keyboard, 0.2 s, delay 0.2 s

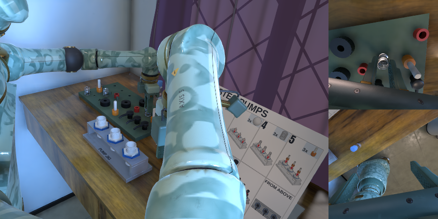R 46 331 359, 0 100 0, 39 0 -92, 110. L -19 561 981, 0 100 0, 34 0 -94, 23. Base. Camera 614, 4 50 87, 100 -8 0

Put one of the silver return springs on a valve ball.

L> r24 x23
